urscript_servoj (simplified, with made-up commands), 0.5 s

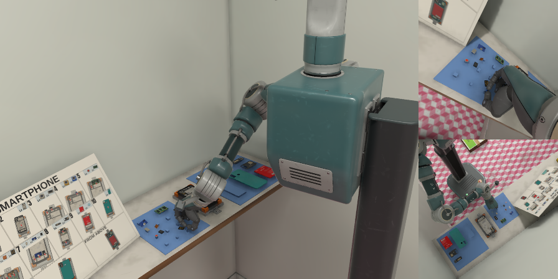R joints 68 28 -119 103 19 -71 117, 470 -49 865, 0 0 -100, 98 -19 -1, 0, tips 18 36 106, 19 55 108, 6 44 65, -10 41 58, -21 41 53. Torso joints 859. Base. Camera -190 711 1630, 54 -74 -41, -82 -57 -5
servoj([1.1897, 0.4926, -2.0814, 1.7964, 0.3339, -1.2379, 2.0417])
rq_move(255)
set_thumb([0.018, 0.036, 0.106])
set_index([0.019, 0.055, 0.108])
set_middle([0.006, 0.044, 0.065])
set_ring([-0.010, 0.041, 0.058])
set_little([-0.021, 0.041, 0.053])
set_torso([0.859])
set_base([0.000, 0.000, 0.0000])

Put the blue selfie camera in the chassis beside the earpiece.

servoj([1.3085, 0.6476, -2.1036, 1.7514, 0.4070, -1.0391, 1.9103])
set_thumb([0.018, 0.040, 0.105])
set_index([0.020, 0.051, 0.106])
set_middle([0.006, 0.045, 0.064])
set_ring([-0.011, 0.042, 0.057])
set_little([-0.021, 0.042, 0.052])
set_torso([0.860])
set_base([0.000, 0.000, 0.0001])
